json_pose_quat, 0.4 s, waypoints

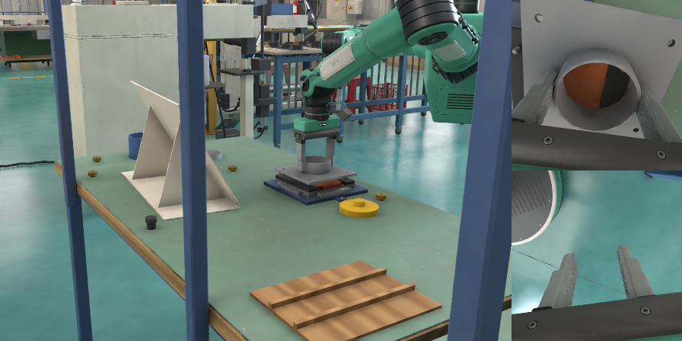R 444 -138 922, 1 0 -100, 99 -12 1, 42. L 413 393 864, 0 -1 -100, 70 72 -1, 78. Base. Camera 210 1824 1262, 23 -93 -28, -97 -25 1
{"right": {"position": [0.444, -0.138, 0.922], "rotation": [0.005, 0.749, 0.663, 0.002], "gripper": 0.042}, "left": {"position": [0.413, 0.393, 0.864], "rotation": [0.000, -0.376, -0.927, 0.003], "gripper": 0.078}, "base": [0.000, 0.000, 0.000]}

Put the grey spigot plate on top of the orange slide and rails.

{"right": {"position": [0.444, -0.139, 0.922], "rotation": [0.004, 0.749, 0.663, 0.002]}, "left": {"position": [0.419, 0.343, 0.862], "rotation": [-0.003, -0.371, -0.929, -0.002], "gripper": 0.069}}
